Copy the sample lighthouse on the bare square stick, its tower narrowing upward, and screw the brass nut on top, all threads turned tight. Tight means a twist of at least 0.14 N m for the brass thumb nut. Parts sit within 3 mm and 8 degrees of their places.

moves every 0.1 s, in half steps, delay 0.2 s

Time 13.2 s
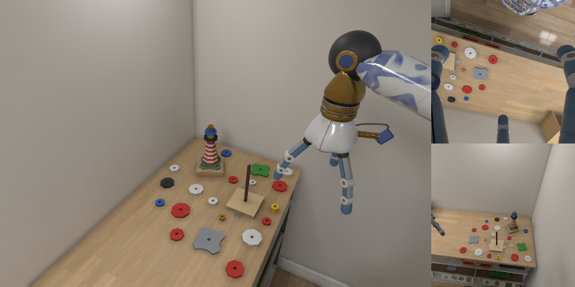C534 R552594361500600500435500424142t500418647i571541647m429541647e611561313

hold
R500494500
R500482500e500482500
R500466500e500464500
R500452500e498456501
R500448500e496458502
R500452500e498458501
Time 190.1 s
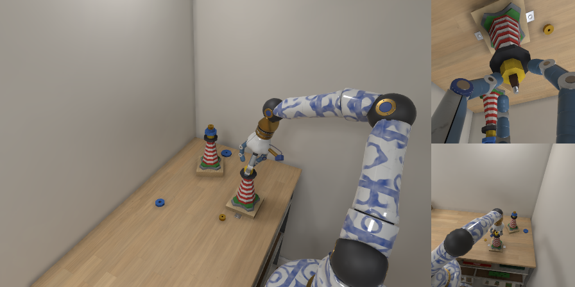C534 R532661460478597513405482476043t500492645i541524649m471517647e601574397

Rt500505500i510505499
Rt500506499i509505499
Rt500505500i507504499
Rt500503500i505503500
Rt500501500i504503500
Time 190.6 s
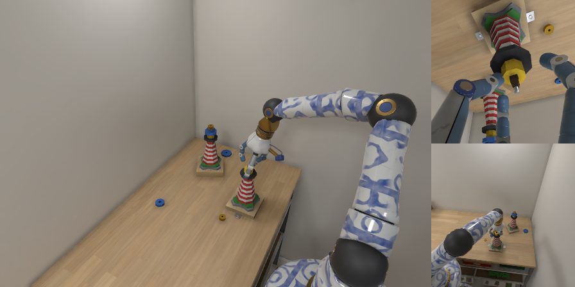C534 R533661460478597513405482476053t500494647i555531648m471517647e601574397

Rt500499498i504502500
R499498498t500497498
R511486499t500497498
R523470501t500498498
R522462504t500501500
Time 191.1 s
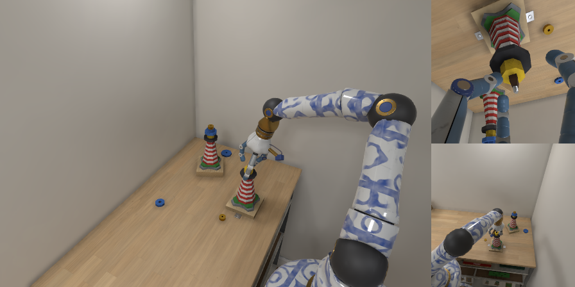C534 R533660460478597513405482476059t500490646i560534648m471517647e601574396

R513458503i501501499
R496452497t500502501
R484448495
R480456497
R480468501
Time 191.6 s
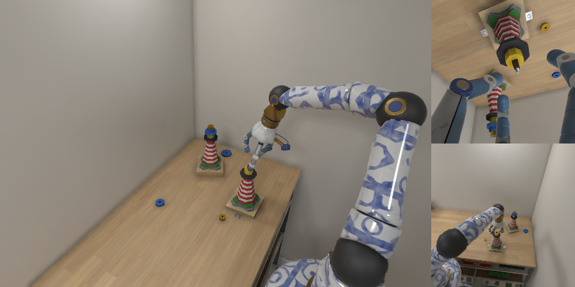C534 R535647460478597513405481476059t500491646i561535647m471517647e601570392

R488484502e496502505
Re502502504
R500500500
hold
hold
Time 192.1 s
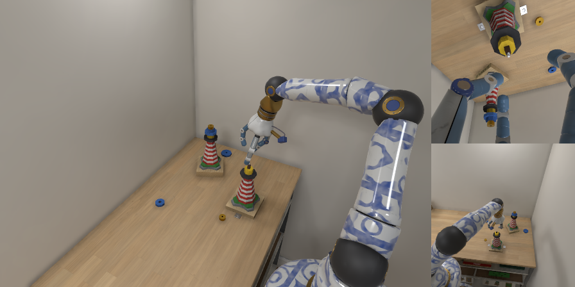C534 R532643460478597513405482476059t500492646i561535647m471517647e600570392

B501494500
B504484500
B507473500
B509463500
B511455500
B513449500
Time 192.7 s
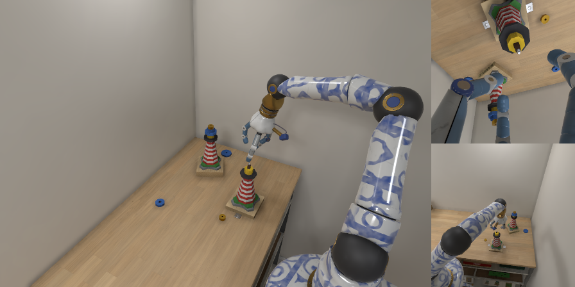C534 R536643467478597513405482476059t500492646i561535647m471517647e605570402

R501500502 B513445500
B514443501
B514444501
B513446500
B512451500
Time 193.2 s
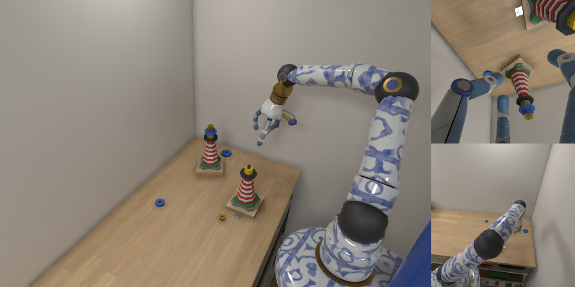C534 R550643494478597513405481476059t500492646i561535647m471517647e619570429

B510459500
B508468500
B505478500
B503489500
hold
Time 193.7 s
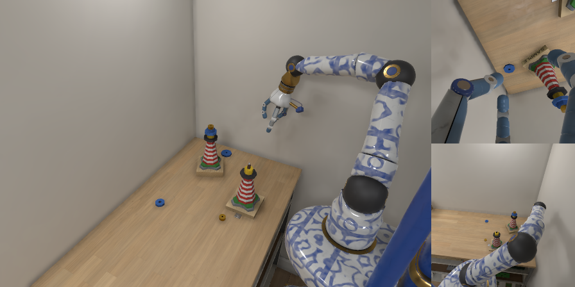C534 R560643515478597513405481476059t500492646i561535647m471517647e629570448

hold
hold
hold
hold
Rt500496501i497499500
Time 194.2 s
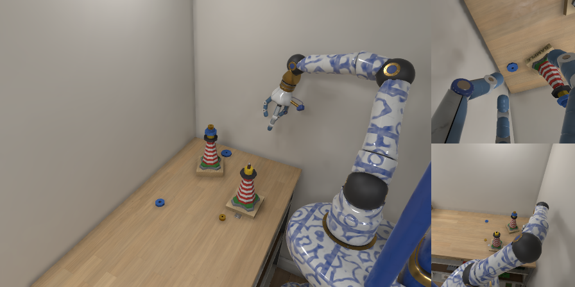C534 R561643517478597513405481476059t500492646i561535647m471517647e629570449

Rt500495499i490495502
Rt500494500i490495502
Rt500487504
Rt500487504i493496502
Rt500487503i494496501
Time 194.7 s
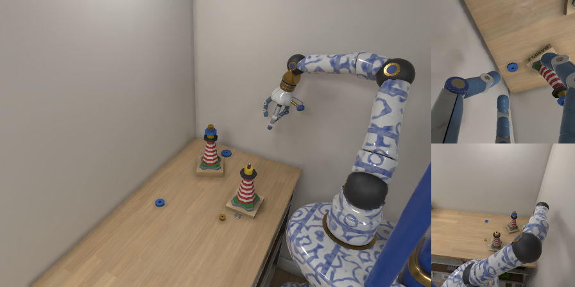C534 R561643516478597513405481476057t500484647i552530649m471517647e629570449

Rt500486503i493496501
Rt500486502i493496501
Rt500486501i494496501
Rt500486501i494496501
Rt500486500i494496501
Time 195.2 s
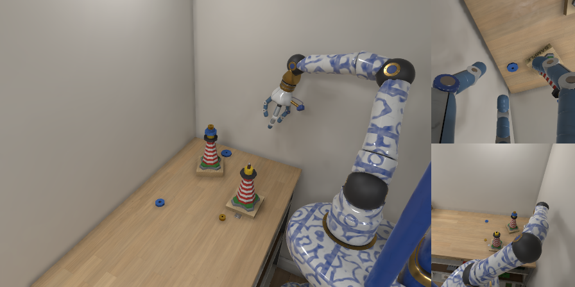C534 R561643516478597513405481476065t500461652i543525650m471517647e629570449

Rt500486499i493496500
R498502501t500488498i493496500
R484516504502498499500t500488498i493496500
R468534508504494500500t500488497i493496500
R449554511509484500500t500488497i493496500
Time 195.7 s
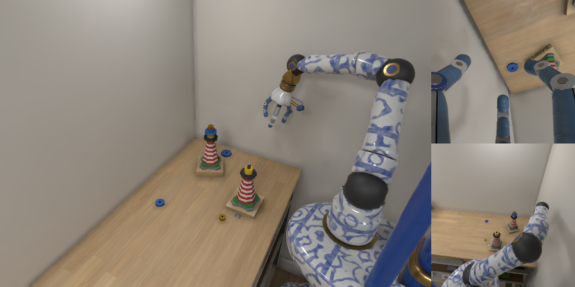C534 R559644517478597513405482475071t500440651i533519651m471517647e628570450

R434570512514476502500t500489497i493496500
R424580514517470502500i493496499
R419586517522464504500i493496499
R421588521526458507500i492496499
R422588523524456508500i493496499e472560555
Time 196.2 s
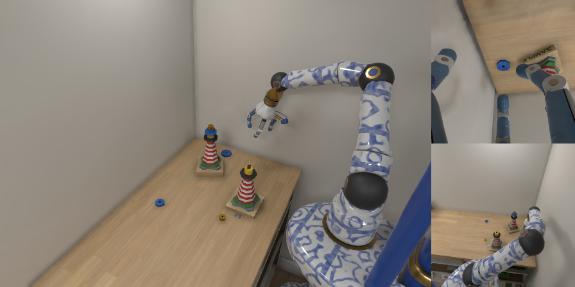C534 R541664521473594520414485452073t500426647i523513650m471517647e620579462

R425588530523458510500i493496499e473570557
R428588535523460510500i493496498e472578555
R437582539519466510500i492496498
R447574541516474510500i492496497
R460558536511484508500
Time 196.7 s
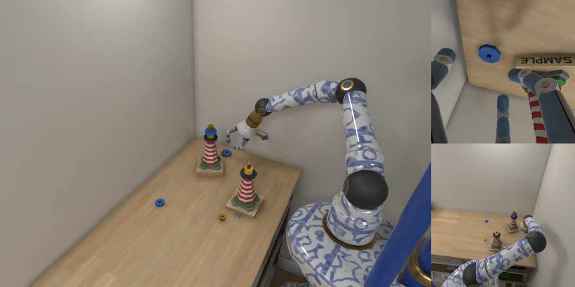C534 R521688529457587524439492421065t500426647i512507649m471517647e612599477

R473538525506492503500i497498499
R487518514
R497506506503500501500
R501500502
hold
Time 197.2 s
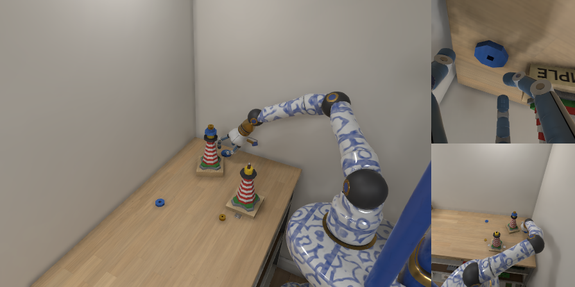C534 R514697535452584525446494416061t500426647i507504647m471517647e608610481

hold
hold
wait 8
R489514501500498500500
R480530501
R485534501501498502500
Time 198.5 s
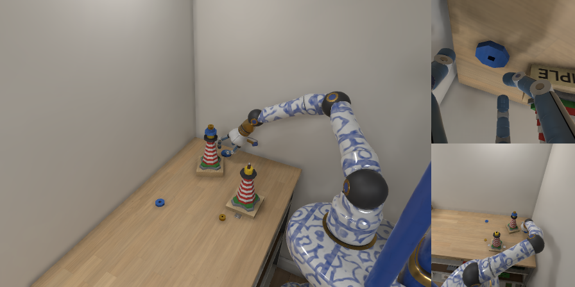C534 R514698535452584525446495416061t500426647i507504647m471517647e607611482

R494528501
R500516500
R500506500
hold
hold
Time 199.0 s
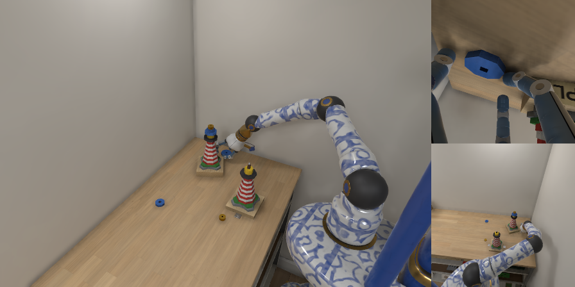C534 R511704535451584525447494415061t500426647i507504647m471517647e604615483

Rt500511502
hold
Rt500510501
Rt500507500
Rt500506499
Rt500506499
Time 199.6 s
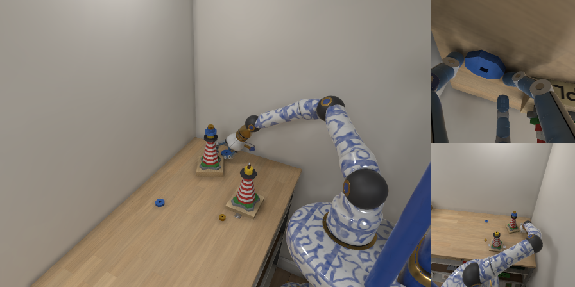C534 R511704535451584525447494415053t500437649i507504647m471517647e604615483

Rt500506499
Rt500506498
Rt500507498i501497499
Rt500508498i501495498
Rt500512499i501493498
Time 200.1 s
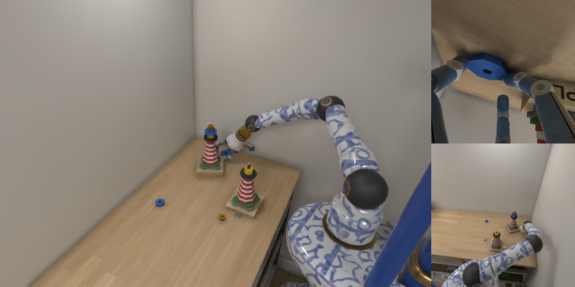C534 R511704535451584525447494415050t500444647i507506647m471517647e604615483

Rt500513499i500491497
R502498499
R502480495500502500500
R505458488500508500500t500501501i498495499
R511434478498518501500t500500502i497493499
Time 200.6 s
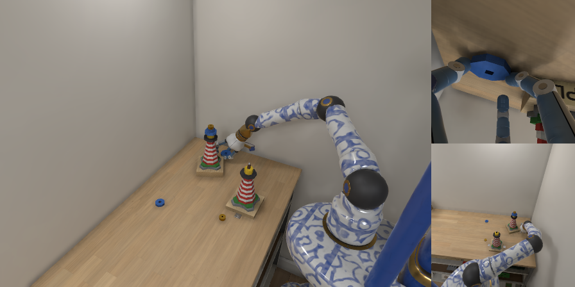C534 R512703535451584525447494415049t500448646i509508647m471517647e605613482

R514418466498528501500t500501503i499492500e496400457
R515412456498536501500i499491499
R515412447498542501500t500507501i496490497
R513414439498548501500t500510499i494490495
R513416435496554500500
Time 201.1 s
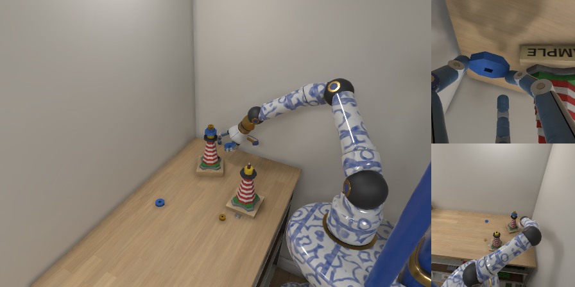C534 R515684527457583535428493430051t500444648i510505649m471517647e601585468

R512420428496558502500
R513424421498562501500t500504498i498499498
R510428414498564501500t500503498
R509434410498566501500t500503497i499498498e481464424
R508442406499564503500t500506498i499495497e484474439
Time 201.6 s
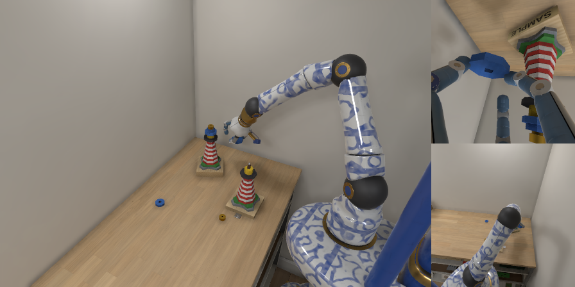C534 R520662508479583551403490477049t500446647i508507648m471517647e591563440

R508450401499562503500t500508499i498492496
R505458396498558501500t500509501i497489496
R502468395498552501500
R502478400498544501500
R502488409498534501500t500500501i498497499
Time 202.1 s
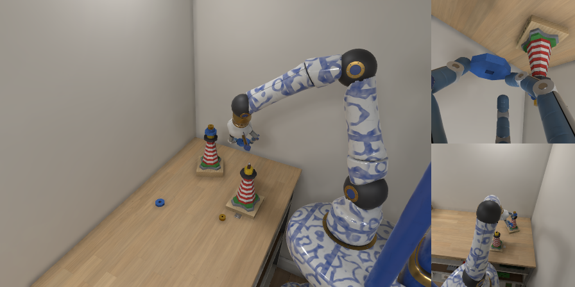C534 R523648481507583555406487532048t500447645i508506647m471517647e587558426

R502494429499522498500t500500502i496495499
R503498449499514498500
R501500472t500503501i496494498
R500500491t500506500i496493497
Rt500508499i497493496
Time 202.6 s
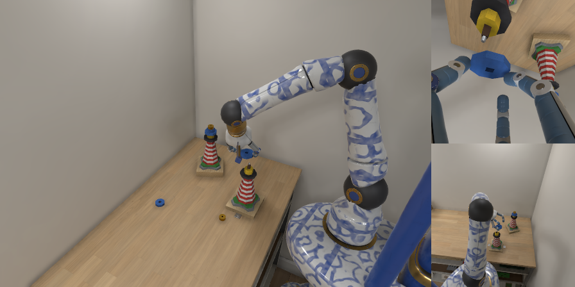C534 R524646462519583552417486554048t500445648i507505648m471517647e585557421

hold
R502500499
R506504495497502504500t500502499i501498499
R511508490497502508500t500502499i501496499
R511510487497502511500t500503499i500495498
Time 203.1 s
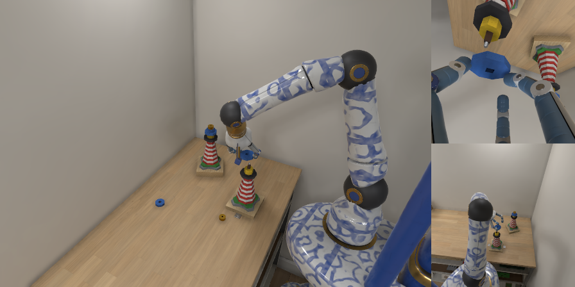C534 R524646461519584551417486554048t500447647i507506647m471517647e585557421

R511512487497502511500t500505500i499493498
R507514492t500506500i497492497
R501514497t500507500i496491496
R500518500
R500520500
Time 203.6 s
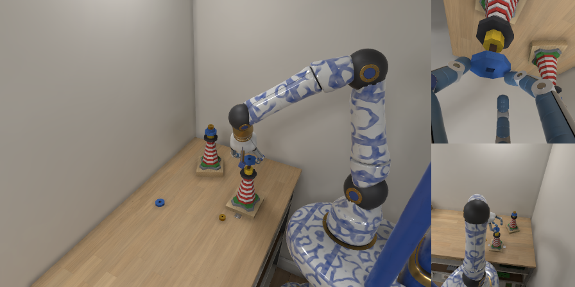C534 R527649459514586549419482555049t500447646i509505647m471517647e588555418

R500520500
R500520500
R500520500
R500516500
R500510500
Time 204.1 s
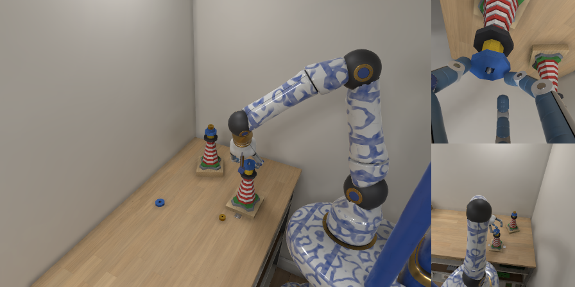C534 R527655459514586549419482556048t500447646i508505647m471517647e586557421

R499504498t500501501i499498500
Rt500502501i499497500
Rt500504501i499496499
Rt500493500i499494498
Rt500489499i500493498
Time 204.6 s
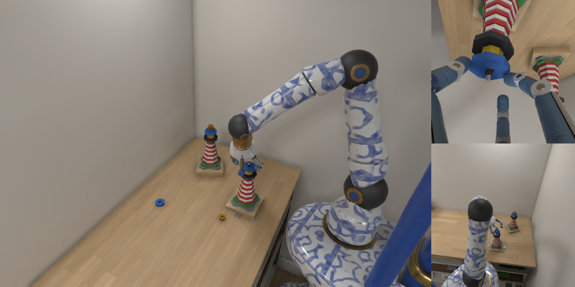C534 R527657459514586549419482555048t500446647i507505647m471517647e585557421

Rt500485498i500492497
Rt500491499
Rt500496500
Rt500499501
Rt500499501i500494498
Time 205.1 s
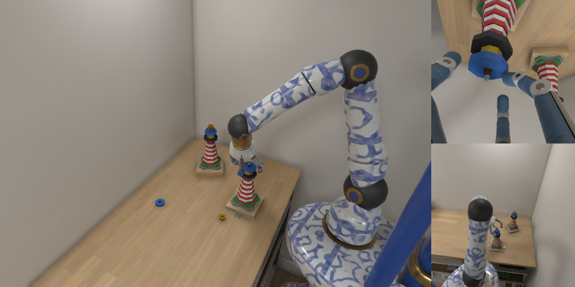C534 R526657459514586549419482555058t500431646i507504646m471517647e585557421

Rt500498501
Rt500497500i499495499
Rt500496500
Rt500496500
Rt500496500i499495499
Rt500497500i498496499
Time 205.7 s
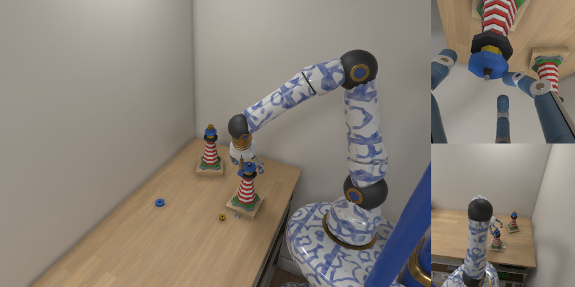C534 R526657459514586549419482555061t500426647i507504647m471517647e585557421

hold
hold
R492486493i499497498
R479472486i501498499
R464470483i501500499
R448478482i501502501
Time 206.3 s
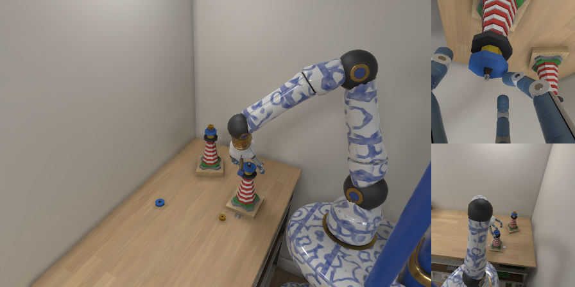C534 R525655458514586549419482556062t500423647i506501646m471517647e585557421

R425498485501500502500i500502501e448530538
R407520485503500505500
R399540492503500510500i500501500
R396554495503500514500
R400564502502498517500
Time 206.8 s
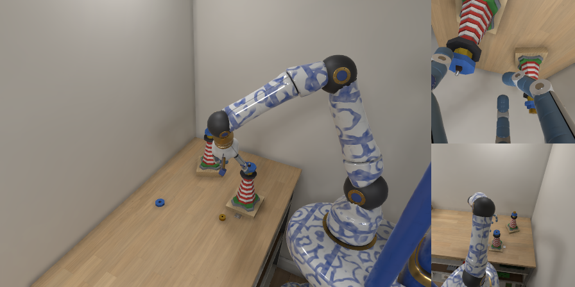C534 R506654453512586549420480556063t500423647i507503647m471517647e569566429

R403572508503498519500
R404574507504500521500
R403572505504498521500
R404570502505498518500e437572504
R406570501505498518500
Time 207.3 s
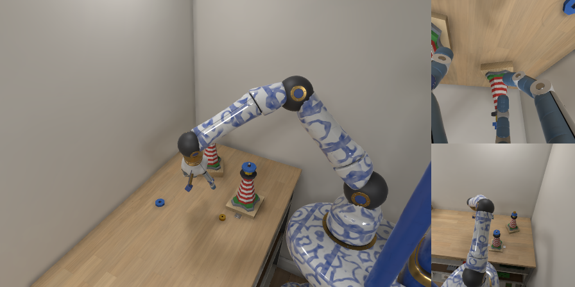C534 R479672454501586551424467556063t500423647i507504647m471517647e548583432

R410566499504498516500
R420556498502498512500
R439542500
R460528501
R478514500
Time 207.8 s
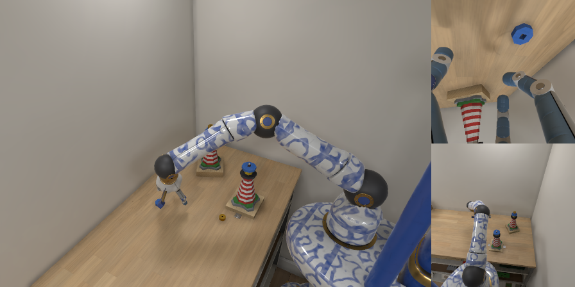C534 R455689454491585553428458555063t500423647i507504647m471517647e533604429

hold
hold
hold
Rt500511502i504503500
Rt500516504
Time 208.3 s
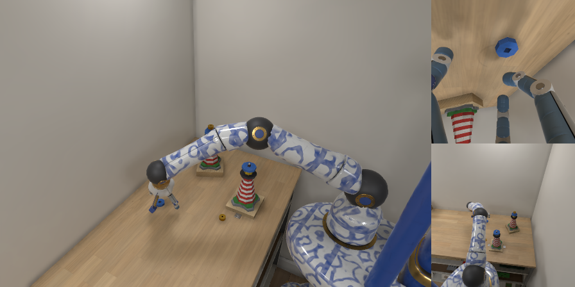C534 R451692454490584553428457555063t500423647i507504647m471517647e532608428

Rt500517503
Rt500517502i504502500
Rt500517501i504502500
Rt500514501i504502500
Rt500512500i505503500
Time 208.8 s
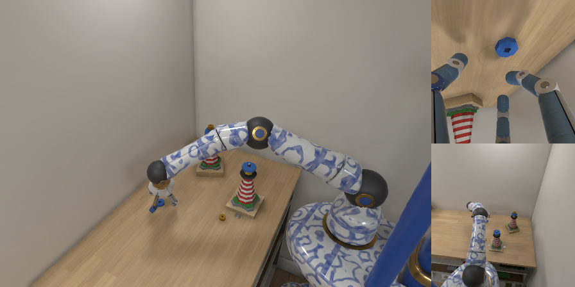C534 R451692454490584553428457555052t500445651i512507646m471517647e532607428

Rt500512500i505503501
Rt500511500i506503501
Rt500510500i506504501
Rt500510499i506504501
Rt500511499i506504501
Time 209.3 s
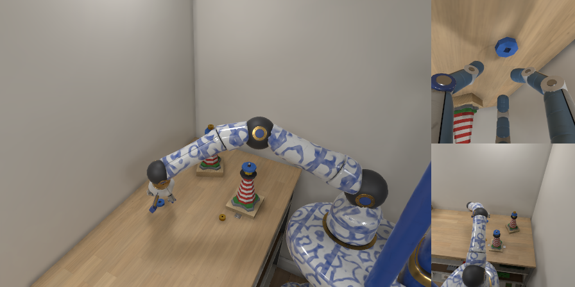C534 R451692454490584553428457555044t500465651i519511647m471517647e532607428

Rt500511499i507503501
Rt500510498i507503500
Rt500511497i506503500
Rt500511497i506504500
Rt500509498i507504500
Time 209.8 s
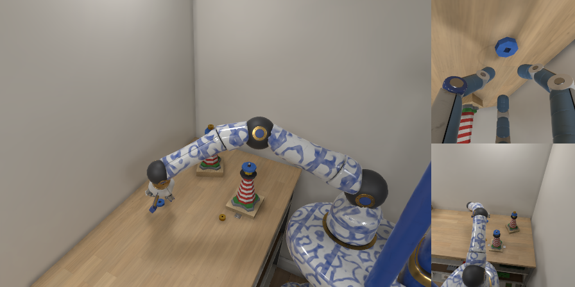C534 R451692454490584553428457555040t500482649i528516648m471517647e532607428

Rt500505499i507504500
Ri507504500
Ri507504500
Ri506504499
Ri506504499
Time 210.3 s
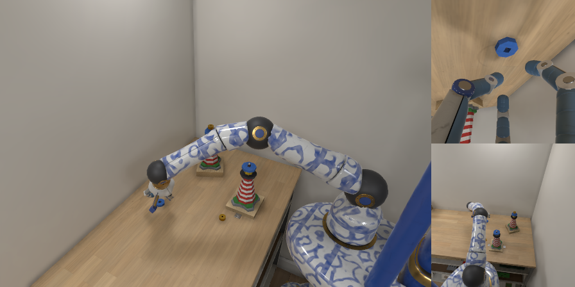C534 R451692454490584553428457555041t500492647i538522648m471517647e532607428

Ri506504499
Ri506503499
hold
hold
Ri501501500
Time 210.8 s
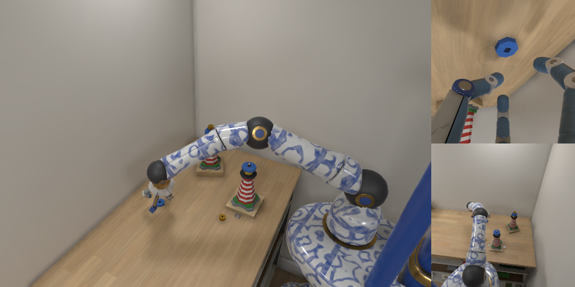C534 R451692454490584553428457555047t500492647i547527647m471517647e532607428

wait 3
R503528510501500502500
R506556517
R505560513
R501548506
R501528502
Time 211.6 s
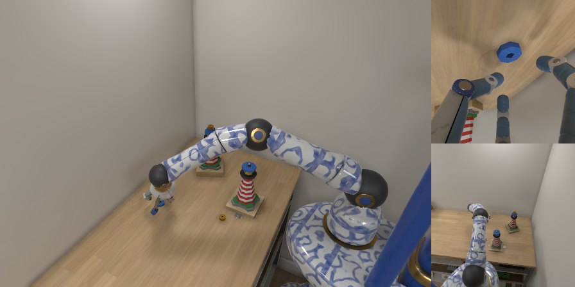C534 R451700456489584553429456555049t500492647i548528647m471517647e531612429

hold
hold
hold
R500500500i491494500
hold
Ri491494500
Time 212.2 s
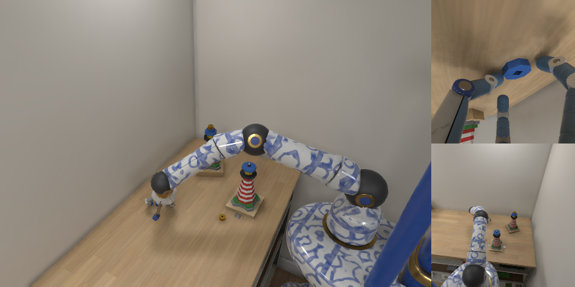C534 R451705456489584553429456554048t500492647i548528647m471517647e530614429

Ri492495500
Ri492495500
Ri491495499
Ri491494498
Rt500501499i491494498
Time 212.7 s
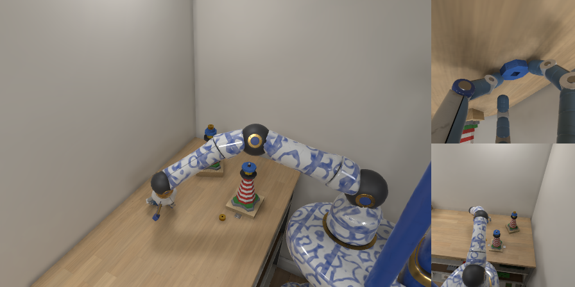C534 R451705456489584553429456554041t500492647i538522647m471517647e530614429

hold
Rt500502498i492493498
Rt500503498
hold
R502496499
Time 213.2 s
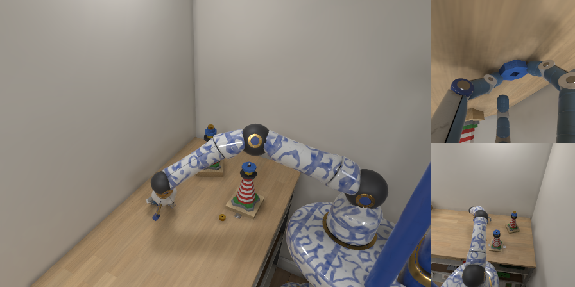C534 R451705456489584553429456554041t500491646i537521647m471517647e530614429

R506476499500504500500
R517454498500508500500e514470511
R540434495500520500500e522448509
R564424494500532500500
R584420488500544500500
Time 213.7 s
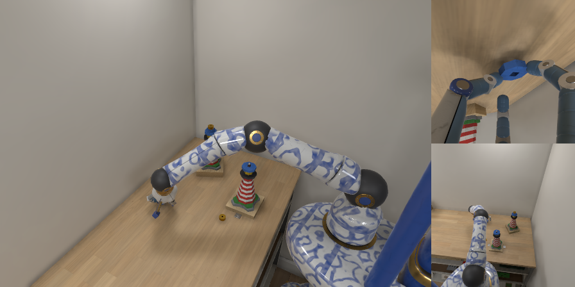C534 R455698456491584554431456558041t500491646i537521647m471517647e533607430

R595420484499556498500
R601422482498564496500
R601424482498566496500
R601424482498570496500e538454503
R602426483498572496500
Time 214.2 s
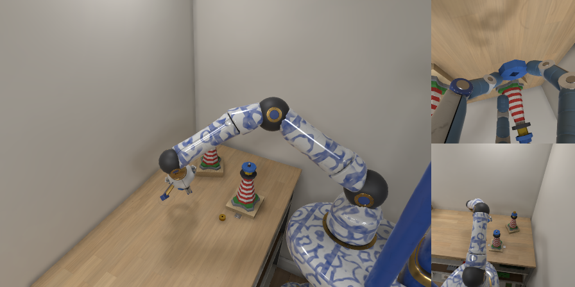C534 R479677452516584552465456583041t500491646i537521647m471517647e543587429

R600428484497570495500
R600428484497566495500
R602430488498562496500
R605434493496556497500
R604448500496544497500
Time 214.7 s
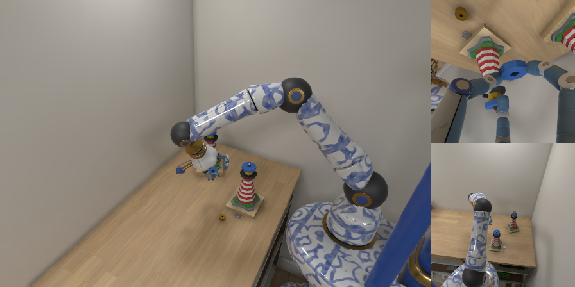C534 R507657447544584531520457588041t500491646i537521647m471517647e558573429

R596466507498530496500
R576486512498518496500e554470495
R554500513e538482499
R530504509
hold
